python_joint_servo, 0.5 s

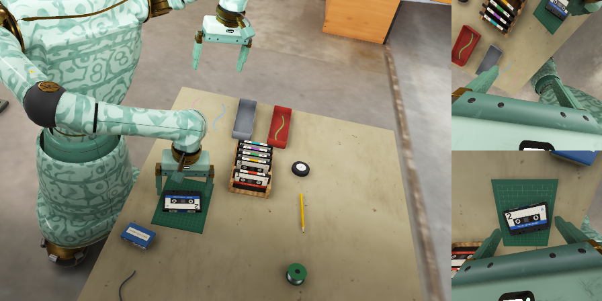R joints 106 5 -100 63 -116 97 -114, 611 -12 50, 1 0 -100, -61 -79 0, 110. L joints 138 45 -98 106 159 -116 74, 479 187 282, -4 -11 -99, -44 -89 12, 110. Torso joints 182. Camera 1150 -480 854, -49 55 -67, 66 74 12
right.servo_j([1.843, 0.080, -1.738, 1.095, -2.026, 1.699, -1.986])
right.gripper.move(0.110)
left.servo_j([2.414, 0.791, -1.704, 1.842, 2.783, -2.019, 1.288])
left.gripper.move(0.110)
torso.move(0.182)

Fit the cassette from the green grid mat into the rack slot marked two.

right.servo_j([1.782, 0.065, -1.748, 1.051, -2.032, 1.648, -1.980])
